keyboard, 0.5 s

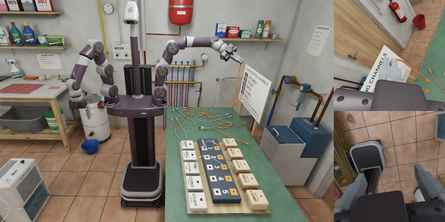R -557 628 1050, 0 100 0, -100 0 1, 94. L 466 280 1158, 71 42 -57, -65 70 -29, 2. Base. Camera 823, 1 48 88, 100 -1 0

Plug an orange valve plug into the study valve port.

L> x2
